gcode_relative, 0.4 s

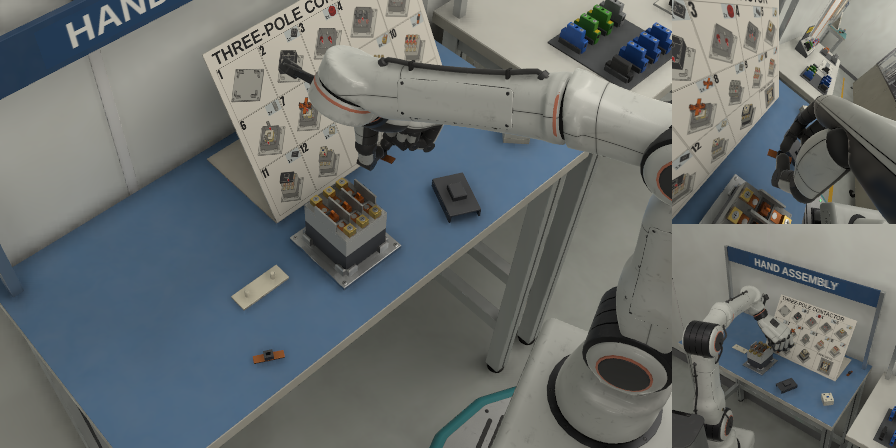R 500 -135 123, 6 0 -100, -24 -97 -1, 0, tips 24 52 155, 27 79 157, 9 64 89, -14 60 80, -31 60 72. Base. Camera 148 713 1115, 28 -55 -79, -89 -45 0

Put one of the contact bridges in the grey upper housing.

G91 G1 X2.1 Y67.3 Z1.7 A0.6 B-2.6 C-11.4 S0.2
